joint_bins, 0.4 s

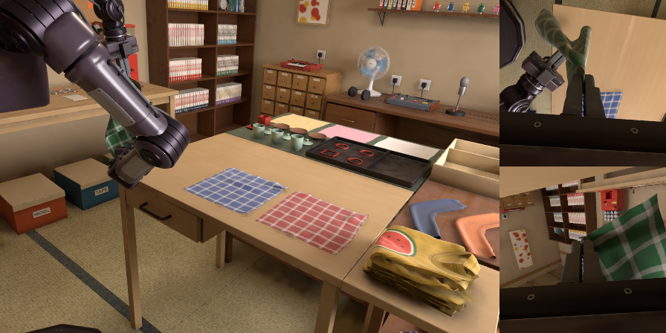R joints 36 24 -99 82 38 -5 48, 496 99 871, 70 70 -14, -70 71 0, 2. L joints 136 27 -128 114 -59 19 -98, 483 120 1112, 20 0 -98, 98 1 20, 2. Torso joints 799. Base. Camera -244 -889 1332, 76 52 -39, 59 -81 6

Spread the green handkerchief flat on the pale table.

135 145 126 149 116 116 122 1 129 139 128 135 133 125 126 0 128 128 128 128
